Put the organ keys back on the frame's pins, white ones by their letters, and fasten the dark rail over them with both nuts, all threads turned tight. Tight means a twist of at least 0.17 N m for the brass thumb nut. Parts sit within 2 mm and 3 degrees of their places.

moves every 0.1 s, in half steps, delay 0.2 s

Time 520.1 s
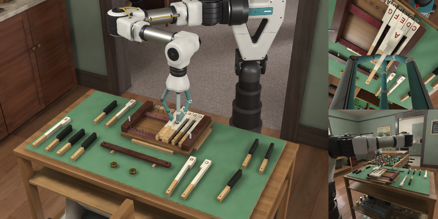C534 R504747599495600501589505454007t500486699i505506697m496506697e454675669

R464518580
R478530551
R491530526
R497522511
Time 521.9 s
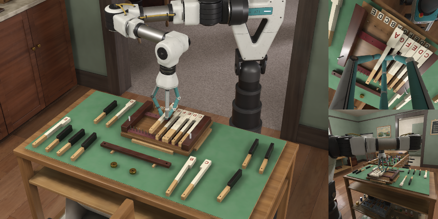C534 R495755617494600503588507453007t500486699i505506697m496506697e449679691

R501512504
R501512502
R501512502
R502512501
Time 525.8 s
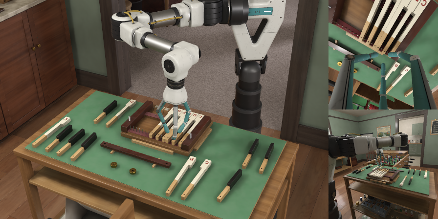C534 R503748577496600503589505454035t500476700i520512699m479512700e459675657

R531510369496496499500
R525530390
R519550419498498499500
R513562452
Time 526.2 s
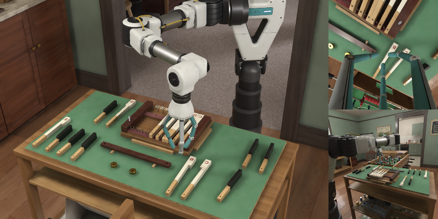C534 R508749555497600503589504455035t500476700i520512699m479512700e471674640

R506558477
R504542493
R502524499
hold
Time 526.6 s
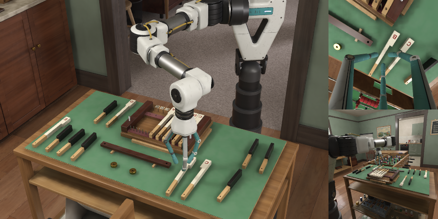C534 R510758547497600503590503456035t500476700i520512699m479512700e478677632

R502504501
hold
hold
hold
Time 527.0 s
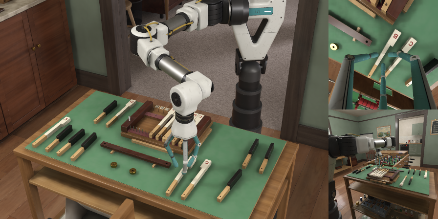C534 R510761547497600502590503456035t500476700i520512699m479512700e478679631

hold
R501514504498500501500
R502530506t500501500m501500500
R502540506t500505499i495497499m507496498
R501536504t500502500i499499500m502499500
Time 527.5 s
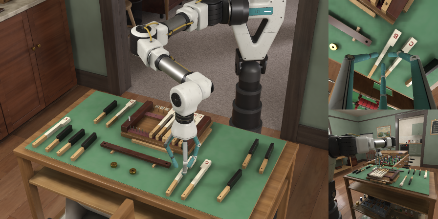C534 R510762547497600501590503456035t500476700i520512699m479512700e478679631

R502524501t500504500i497498500m504498500
R502512501t500504501i497498501m502499501
hold
Rt500503499i497498499m504498499
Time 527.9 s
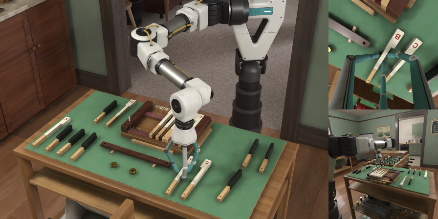C534 R510768547497600501590503456026t500480699i517510699m484509699e478682632

Rt500501500i499500500m501499500
Rt500505500i496498500m504498500
hold
Rt500500499i496498500m504497500
Rt500505498i496497498m504497498
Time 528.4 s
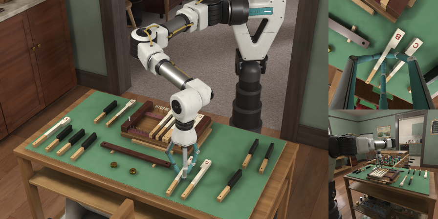C534 R510768547497600501590503456017t500485700i513508699m487508700e478682631

Rt500511496i490493496m510493496
Rt500518494i485490493m515490493
Rt500517494i487489494m514488493
Rt500518494i492488495m509488495
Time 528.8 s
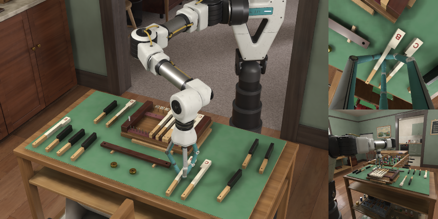C534 R510768547497600501590503456010t500486699i507507698m493507698e478682631

Rt500516495i488490494m512489494
hold
hold
R501476504
R501452504
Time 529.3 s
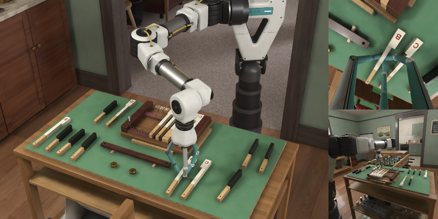C534 R510768547497600501590503456007t500487699i505507697m495507697e478682631

R499418511e492464507
R496398522
R490392549
R482402579501502502500
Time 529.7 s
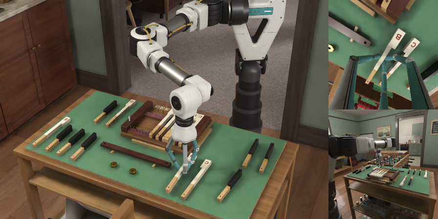C534 R510763547497600501590503456007t500487699i505507697m495507697e478680632

R472430607
R465460626502502501500
R462482637
R464492641
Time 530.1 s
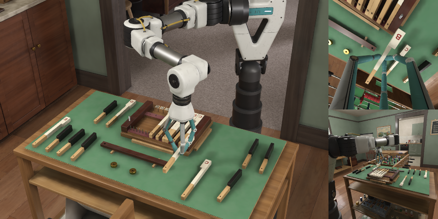C534 R507748557497600501589503455007t500487699i505507697m495507697e470674640

R464496643502502501500
R465498645
R463498645
R463498645
